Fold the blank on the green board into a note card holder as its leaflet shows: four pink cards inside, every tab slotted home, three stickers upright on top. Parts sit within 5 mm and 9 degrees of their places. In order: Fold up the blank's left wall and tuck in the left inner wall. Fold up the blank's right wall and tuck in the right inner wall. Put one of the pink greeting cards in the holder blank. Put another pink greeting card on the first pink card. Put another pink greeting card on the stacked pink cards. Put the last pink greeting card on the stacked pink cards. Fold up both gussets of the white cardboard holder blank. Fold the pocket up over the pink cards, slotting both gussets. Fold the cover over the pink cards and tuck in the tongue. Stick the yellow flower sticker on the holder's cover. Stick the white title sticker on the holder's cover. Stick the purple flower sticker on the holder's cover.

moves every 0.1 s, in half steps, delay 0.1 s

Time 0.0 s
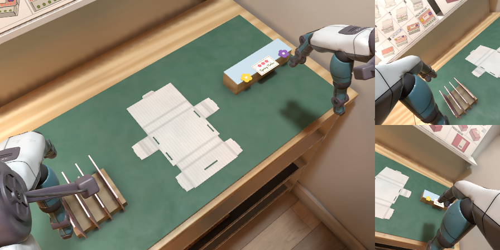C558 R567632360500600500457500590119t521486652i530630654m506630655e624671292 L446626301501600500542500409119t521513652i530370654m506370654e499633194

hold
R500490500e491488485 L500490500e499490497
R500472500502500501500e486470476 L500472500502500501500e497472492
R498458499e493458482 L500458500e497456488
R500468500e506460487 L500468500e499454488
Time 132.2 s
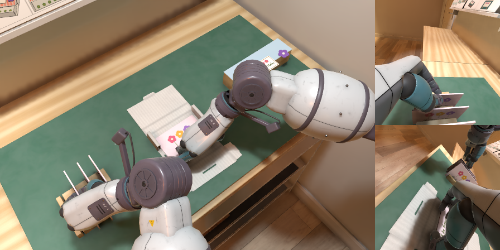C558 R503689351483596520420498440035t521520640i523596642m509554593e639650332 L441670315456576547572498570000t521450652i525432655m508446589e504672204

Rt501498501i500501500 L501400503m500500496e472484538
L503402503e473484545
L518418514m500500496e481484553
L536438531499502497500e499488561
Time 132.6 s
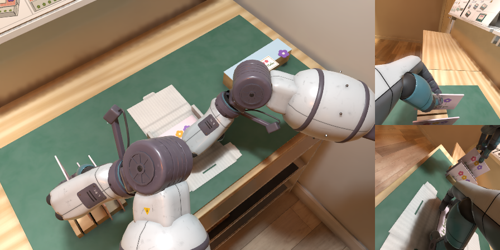C558 R503689351483596520420498440035t521520640i523596641m509554593e639650332 L442651315456576548572498570000t521450652i525432655m508446583e498668212

L553466552499512493500m500499497e514494557
L567494567497526488500e522498545
Ri500502500 L561514569496542479500e517500525
Ri499502500 L549522568495558472500m500499498e506500511
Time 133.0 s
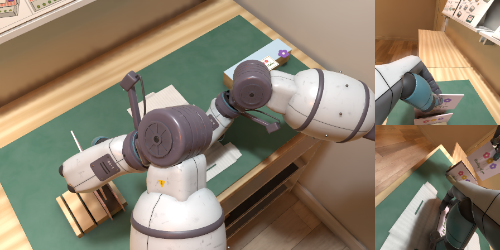C558 R503689351483596520420498441035t521520639i523596641m509554593e639650332 L453642325465579551578495562000t521450652i525432655m508445580e500667223

L537530565496570465500e494496504
L531534564496576461500e485492504
Ri499500500 L529536568496578459500e476486514
L531538568496578459500
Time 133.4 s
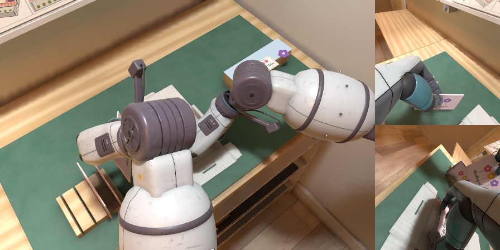C558 R503689351483596520420498440036t521520639i523597641m509554593e639650332 L465648339510584553595475521000t521450652i525432655m508444578e499666226

L530538570496576459500e448468529
L532536571496572461500e406448524
Ri500499501 L529540568494564460500e392432526
L529546563489554460500e418432547
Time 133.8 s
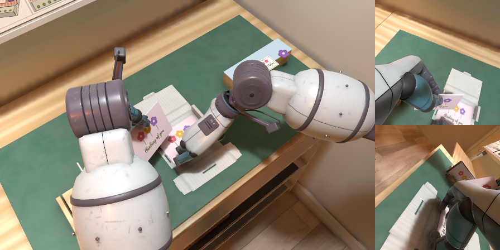C558 R503689351483596520420498440036t521520639i523598641m509554593e639650332 L474655352553578533585452477000t521450652i525432655m508444578e487658232

L532550562485542460500e446434563
Ri500499500 L536556562479530462500e463434573
L536560557473516466500e476434579
L533562550469506471500e490436581
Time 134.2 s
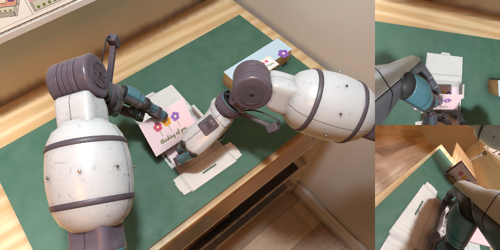C558 R503689351482596520420498440036t521520640i523597642m509554593e639650332 L484666365582557497551425457000t521450652i525432655m508444578e474643245

L519546532478500481500e497456556
L505518513
hold
hold
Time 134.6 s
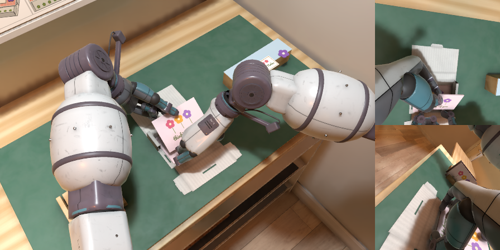C558 R503689351483596520420498440035t522520639i523597642m509554593e639650332 L489674372589544486538413469000t521450652i525432655m508444578e472634257

L501512494496498500500e493498495
L503520488490496502500e491498491
L502522486490496502500e489498491
Rt502498501 L502520486491496500500t502488496i502512496e487498490
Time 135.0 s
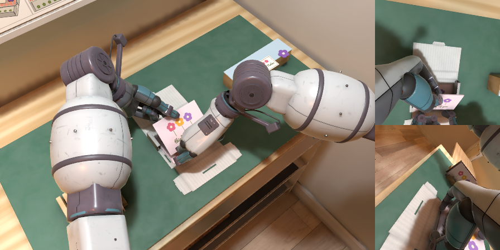C558 R503689351483596520420498441035t521520640i523596642m509554593e639650332 L489676370589544486539412472000t521450652i525432655m508444578e471634256

L502518490e488496492
L502516496499498502500t502491497i502509497e491498491
L500510500506500507500t501497499i501503499e491504485
L501510498511500509500t500501500i500501500e493512477
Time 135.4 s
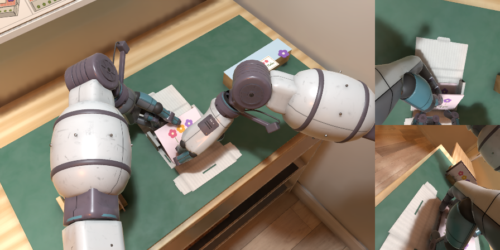C558 R503689351482596520420498440035t522520639i523596641m509554593e639650332 L490679368589544486540412476000t521450652i525432655m508444578e469633254

L500510500513500510500i499500500e492516473
Rt502499502 L502506501515500511500e495516472
L503508499518500513500
L503506499522500514500i500500499
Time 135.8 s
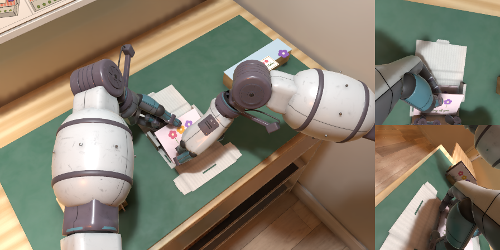C558 R503689351482596520420498440035t522520639i523596641m509554593e639650332 L490681368585552490547418468000t521452653i524431655m508444578e468636249

L503508497522500514500t500504500i500496499
Rt501499501 L503506497521500516500t500501500i500499499m500500502
L503506499523500517500t500505500i500496499
L503506499524500515500t500503500i500498500m500502504
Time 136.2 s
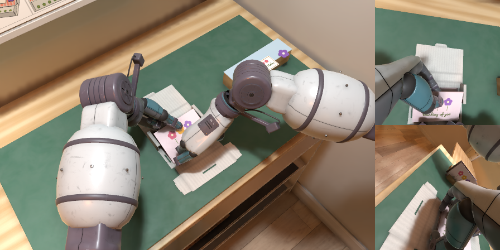C558 R503689351483596520420498440035t522520640i523596642m509554593e639650332 L491683367578562499556430455000t521454653i524428654m509444578e466641240

L503506497522500514500t500506500i499495500m500502505
L504504500521498516500i499497501m500500504
L503506499521498516500t500506501i499495501m500500509
L502506501520500513500t500503500i499498500
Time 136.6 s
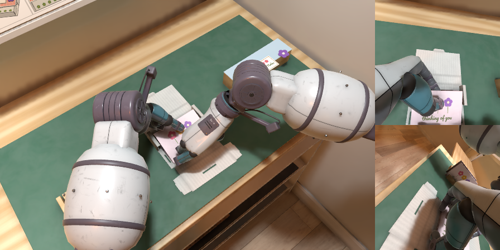C558 R503689351482596520420498440035t522520639i523596642m509554593e639650332 L491684367570571511563446445003t521459653i524424654m509446584e466645231

L499506502518500513500t500506500i499495500m500500506
L499506502518500513500t500501500i500499500m500500503e499510469
Rt501499501 L499506502516500509500t500504500i499497500
L496504505514500508500t500502500i500499500
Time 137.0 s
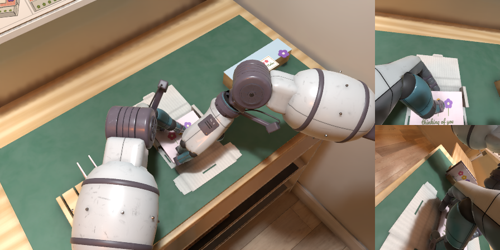C558 R503689351482596520420498440035t522520639i523596642m509554593e639650332 L491685368562575521568461438011t521464653i523420655m509446591e467648224

L495504507512500508500t500505500i499495500
L498506505510500507500t500505500i499495500
Ri500500499 L498504504507500505500
hold
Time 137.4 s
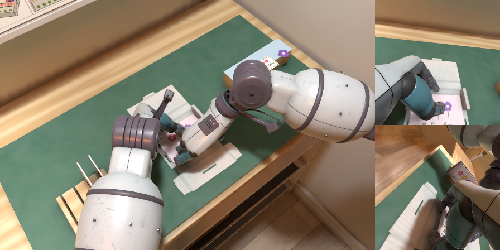C558 R503689351482596520420498440035t522520639i523596642m509554593e639650332 L490685369558577528570471435017t521468653i523416655m509446592e467649221

Li500498500
Rt501499502i500501501 Li500499500
Ri500500501 L497496501500498500500
L497468497500494500500
L493440490499490502500
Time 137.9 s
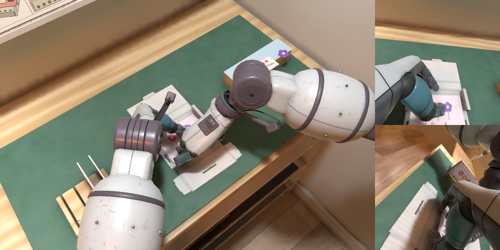C558 R503689351483596520420498440035t521520639i523596641m509554593e639650332 L490685369557577529571473435020t521470653i523414655m509446592e468650221

Rt500499501 L486432476500476504500
L478442462501460507500i500501500
Ri500501500 L472456444502442510500t501499500e523526464
L466462433502430514500e536534468
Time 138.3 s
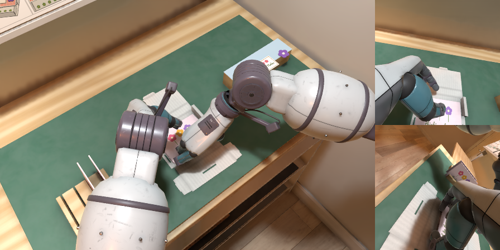C558 R503689351483596520420498440035t521520639i523596641m509554593e639650332 L487672364548578539582475448020t521470653i523414655m509446592e468651217

L464468427502424516500t500497500i500503500e548538482
L462470428502420516500t500499500i500502500e553536499
L461470430502420516500t500499500i500503500e554530517
L462472433502420516500t501495499i501506499m500500498e552524530
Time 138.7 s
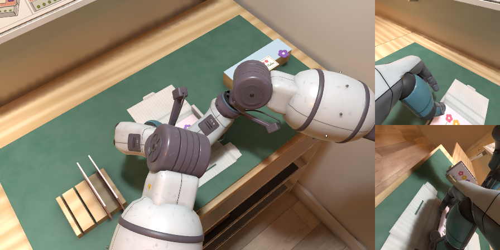C558 R503689351483596520420498441035t521520639i523596641m509554593e639650332 L477664350513580559599485498016t521468653i523416655m509446592e476658211

L459476434500424515500t500501500i500501500m500500501e550520535
L455478434501430513500t500500501e572528534
L446488434500442511500t500501501e585534520
L441500436499454508500i500501500e556524503
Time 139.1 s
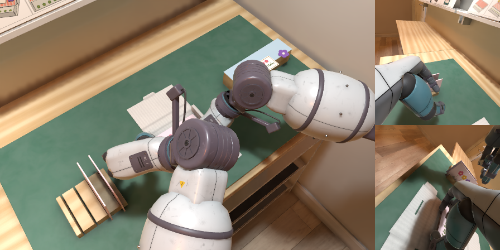C558 R503689351483596520420498441035t521520639i523596641m509554593e639650332 L466657335473578557586494550014t521467653i523418655m509446593e489664216

L437510444497470507500t500498500e524512485
Ri500500501 L439520455498482505500t500495499i501505499m500500498e525514474
L450526469t500498500i500501500m500499500e520512474
L466528483t500498500i500501500
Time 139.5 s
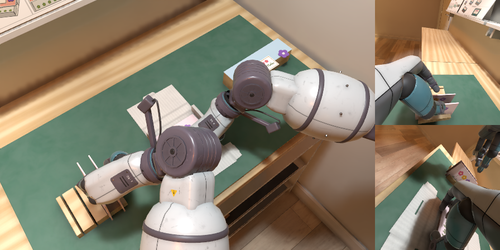C558 R503689351483596520420498441035t521520639i523596641m509554593e639650332 L452658322457576548573497569012t522466653i523420655m509446593e498668214

L477528497t500495499i500504499m500500499
Rt501499501 L486528502t500498500i500502500m500500501
L494518504i500501500m500501500
Lt500495499i500504499m500500498
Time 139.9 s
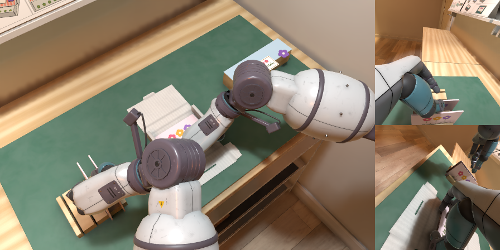C558 R503689351482596520420497440035t521520639i523596642m509554593e639650332 L447664320456576548572498570006t522461653i524423654m509446592e499669210

Lt500499500i500501500m499500500
L499502502t500497500i500502500m500499500
Ri499501500 Lt500502501i500497501m500500502
L504504500t500499500i500500501m500500501
L508506497t500494499i501505499m500500497
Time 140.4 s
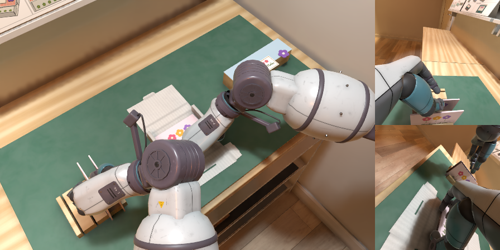C558 R503689351482596520420497440035t521520639i523596642m509554593e639650332 L447665320456576547572498570004t522459653i524424654m509445592e499669210

L507514499t499500500i500499500m499500500
L502522501t500496499i500503499m500500499
L499526502t500502501i500498501m500500502
L499522502i500500501
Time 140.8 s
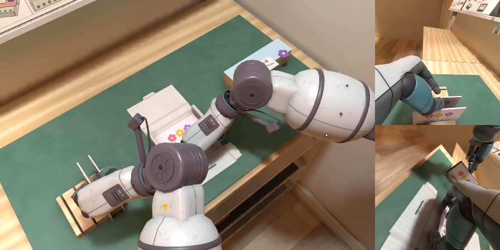C558 R503689351482596520420498440035t521520639i523596641m509554593e639650332 L448667320456576547572498570001t521457653i524425654m508446592e501670209

L501514503e497500497
Ri500501501 Lt500502500
Rt502499502 Lt499503500
hold
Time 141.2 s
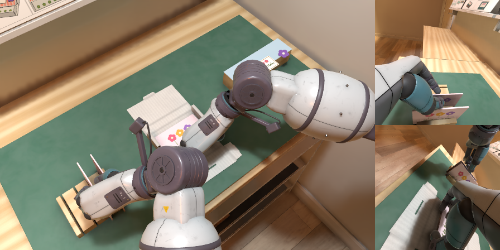C558 R503689351482596520420498440035t521520639i523596641m509554593e639650332 L448670320456576548572498570001t522456653i524425655m508446593e500670208

Lt498498501i500505500
Lt499498501i501506500
Rt501498501 Lt499497501i501507500
Ri499502500 Lt500495500i501507500
Lt500494499i500502499
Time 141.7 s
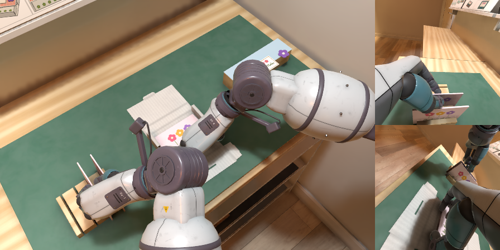C558 R503689351482596520420498440035t521521640i523596642m509554593e639650332 L448670320456576548572498570000t522454654i525429656m508446593e501670208

Lt500498499i501505498
Lt500495498i501509497m500500498
Lt500491496i502515495m500501496
Lt501488495i502517494
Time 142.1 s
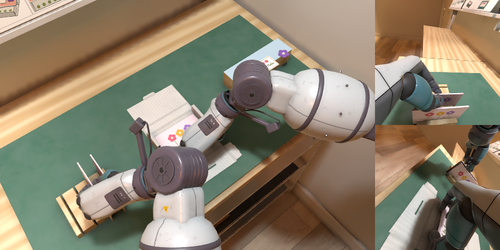C558 R503689351483596520420498440035t521520639i523597641m509554593e639650332 L448670320456576547572498570000t522451653i525431655m508446593e501670208

L501480503t501489496m500500496
L501440503m500500496
Ri500501500 L501408503m500500496e477486536
L499402502i502512496m500500496e470482539
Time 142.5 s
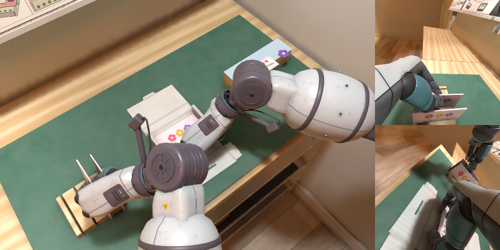C558 R503689351483596520420498440035t521520639i523597641m509554593e639650332 L448667320456576547572498570000t521450652i525433655m508446588e500670210

L504414506499502497500t503487496i502513495m501500496e482484545
L514428517500506496500m501500496e514494552
Ri500500501 L529452533497516492500t504488496m500500496e533500550
L544482548498530486500t504489497i502512496m500499497e528502536
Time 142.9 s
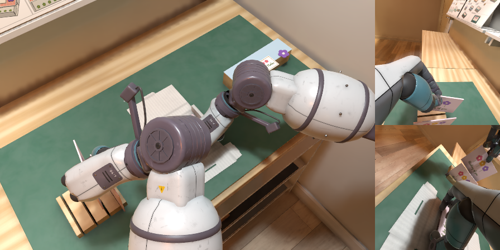C558 R503689351483596520420498440035t521520639i523597641m509554593e639650332 L450645322459577549573496568000t520451652i525434655m509446582e498667219

Rt502498501 L547506558496544479500t504487496i502513495e512500518
L539524561495558472500m500498499e498498505
Ri500499500 L530528561496568465500t505487496m500499499e488496501
L528532560495572463500e482492505
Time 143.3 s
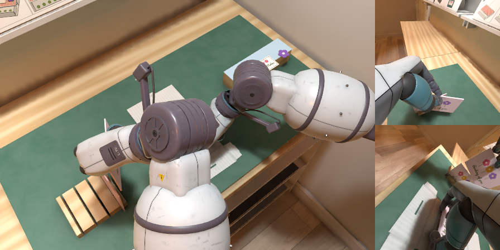C558 R503689351482596520420497440035t521520639i523597642m509554593e639650332 L461645333487583554589486543000t520450653i525433655m509445579e501667225

L530534561497572462500e479488513
L529534563497572462500e472482523
L528536565497572463500e433466518
L529536568497570463500e390442512
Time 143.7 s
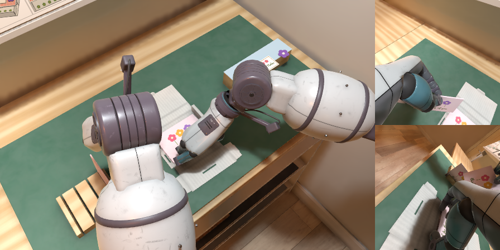C558 R503689351482596520420497440036t522520639i523597642m509554593e639650332 L470652346537582544592461494000t520450653i525433655m509444579e496664228

Rt502499502 L528538565493562462500e395434524
L528542560489552460500e431438548
L532548560487542461500e459444563
L533554558480530465500e473444571
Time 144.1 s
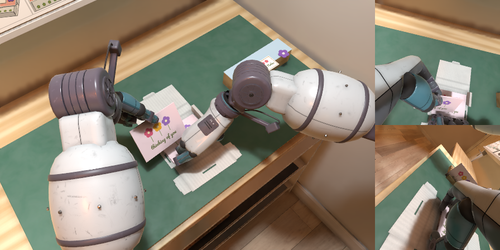C558 R503689351483596520420498440036t522520640i523596642m509554593e639650332 L479660358572569513567438460000t520450653i525433655m509444579e477651236

L533556554475518467500e479440576
Rt502499501 L533560550470510469500e486436577
L524550539475502478500e493446565
L511528520487498490500t506487496e497472531
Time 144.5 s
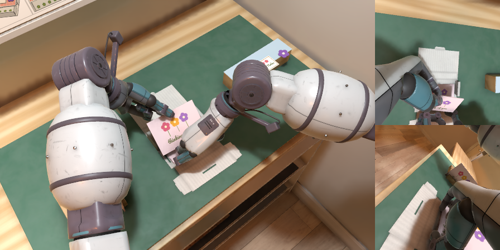C558 R503689351483596520420498440035t522520640i523597642m509554593e639650332 L487670369587548489541417463000t520450653i525433655m509444579e473638253

L500510504496498498500e498494505
Lt506490497i502510497
Lt506494498i501506498
Ri500499499 L497504497494494504500t505495499i501505499e490498493
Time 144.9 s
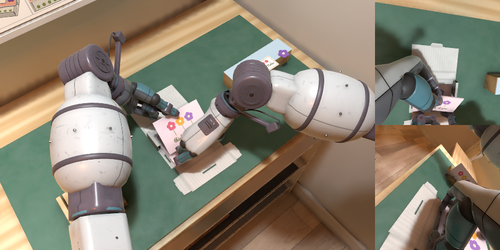C558 R503689351483596520420498440035t522520639i523596642m509554593e639650332 L489674371589543486538413469000t520450653i525433655m509444579e472634257

L499516488483484510500e475488487
L501522483479480513500m500500501e468484484
L500522485485486509500t502494498i500507498e475488487
Ri500501501 L501520492496494505500t501496499i500504499e486498487
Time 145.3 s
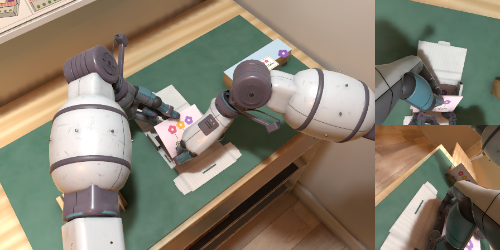C558 R503689351483596520420498440034t522521639i523595641m509554593e639650332 L489676369587548490545413481000t523451653i525432656m509444579e468632254

L501516498506500507500t500499500i501500500m500500499
L503512499511500509500t499501500i500499500m500500499
Rt501499502 L502510501515500511500t500501500
L502508501517500512500t500500499i500501500
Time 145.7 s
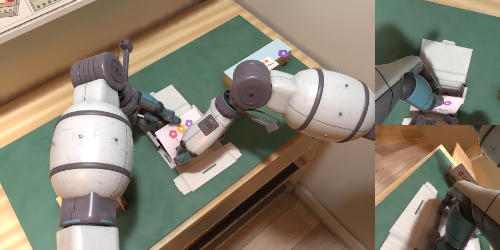C558 R503689351483596520420498440034t522520639i523595641m509554593e639650332 L490680368585552493550416480000t523452653i525431656m509444579e466633251

Ri499502501 L504506500520500513500i500501500
Rt500499501 L503508499522500514500t500502500i500498499
L503506499524500515500t500507500i499489500m500501502
L503508497521500516500t500504500i500496498m500501503
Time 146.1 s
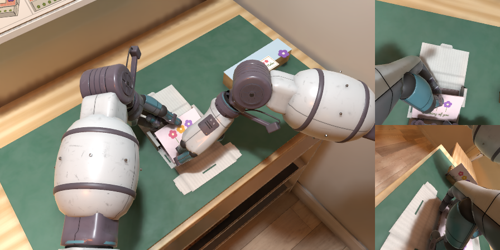C558 R503689351483596520420498440034t521521640i523596642m509554593e639650332 L490681368579561501558425468000t523453653i525430656m509444579e465637243

L502506496521500516500t499505500i499495499
L503506499524500515500i500501499m500500502
L503506499524498515500t499506500i499496500m500501509
L503508499522500514500
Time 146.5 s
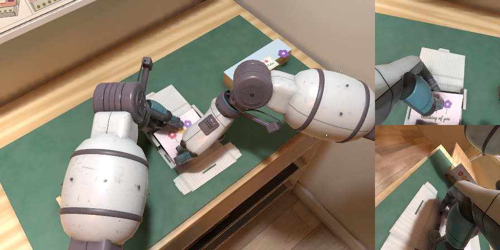C558 R503689351482596520420497440034t521521639i523596642m509554593e639650332 L490682368571569512567439457003t522459653i524424654m509445581e464642234

Rt501498501 L502506501520500513500t500507500i499494500m500499505e498512466
L499506502518500513500t500504500i500497500m500500503
Ri500502500 L501506503518500513500t500506500i499495500m500500503
L502508501518500513500t500503500m499500503
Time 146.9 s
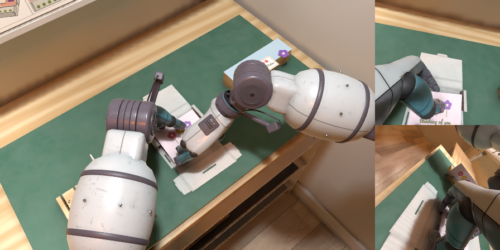C558 R503689351482596520420497440035t521520639i523596642m509554593e639650332 L490683369563574523572454448012t521465653i523419655m509445589e464645227

L498506504515498511500t500504500i499496500m499500502
L496504505512498508500
L497506507512500508500i500497500m500500501
L498504505510500507500i500498500
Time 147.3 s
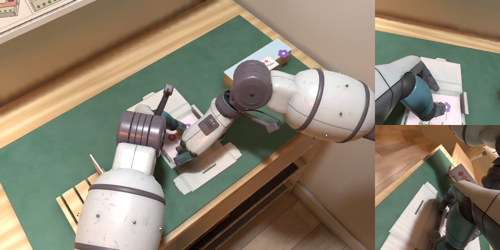C558 R503689351482596520420498440035t521520639i523597641m509554593e639650332 L490684369557576532576466444018t521469653i523415655m508446593e465647222

hold
hold
hold
hold
L495468496500496500500
